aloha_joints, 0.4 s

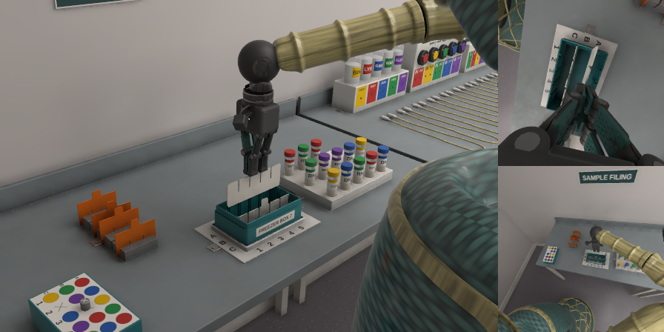R joints 123 32 63 108 -65 -75 -38, 687 -59 150, 0 0 -100, 97 23 0, 1. Torso joints 557. Base. Camera -213 491 669, 77 -46 -44, -50 -87 3
[2.145, 0.562, 1.101, 1.877, -1.141, -1.312, -0.656, 0.01, 0.557, 0.000, 0.000, 0.000]

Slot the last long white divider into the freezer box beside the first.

[2.138, 0.562, 1.092, 1.882, -1.151, -1.299, -0.653, 0.00, 0.557, 0.000, 0.000, 0.000]
